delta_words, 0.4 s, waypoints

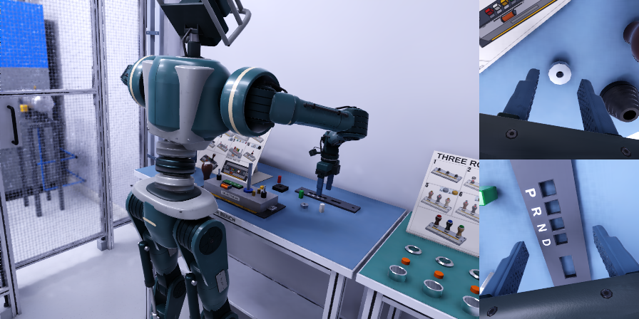R 380 498 1254, 0 100 0, 64 0 77, 74. L -169 490 1449, 1 100 -1, 2 -1 -100, 45. Base. Camera 540, 2 30 95, 100 -8 0

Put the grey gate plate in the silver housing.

R left 4 down 29 away 2 tipaway 0 L right 0 B500500500
